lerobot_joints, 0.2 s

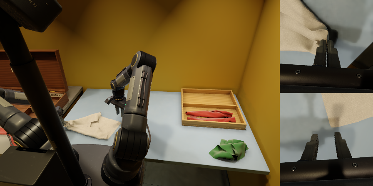R joints -10 57 14 89 -38 48 -104, 489 -17 879, -2 7 -100, 47 88 5, 30. L joints 68 48 42 104 -43 38 -163, 414 359 833, 14 -34 -93, -34 86 -37, 2. Torso joints 565. Base. Camera -360 -339 1634, 81 17 -56, 16 -98 -7
{"right_j1.pos": -9.9, "right_j2.pos": 57.4, "right_j3.pos": 14.3, "right_j4.pos": 89.1, "right_j5.pos": -37.8, "right_j6.pos": 47.8, "right_j7.pos": -104.2, "right_grip.pos": 27, "left_j1.pos": 67.9, "left_j2.pos": 48.1, "left_j3.pos": 42.5, "left_j4.pos": 103.5, "left_j5.pos": -43.0, "left_j6.pos": 38.0, "left_j7.pos": -163.3, "left_grip.pos": 2, "t1.pos": 564.9, "forward.pos": 0.0, "left.pos": 0.0, "turn_left.pos": 0.0}

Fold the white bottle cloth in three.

{"right_j1.pos": -12.7, "right_j2.pos": 63.6, "right_j3.pos": 13.4, "right_j4.pos": 85.2, "right_j5.pos": -41.1, "right_j6.pos": 47.2, "right_j7.pos": -106.4, "right_grip.pos": 27, "left_j1.pos": 67.9, "left_j2.pos": 48.2, "left_j3.pos": 42.5, "left_j4.pos": 103.5, "left_j5.pos": -43.0, "left_j6.pos": 38.1, "left_j7.pos": -163.3, "left_grip.pos": 0, "t1.pos": 564.9, "forward.pos": 0.0, "left.pos": 0.1, "turn_left.pos": 0.0}
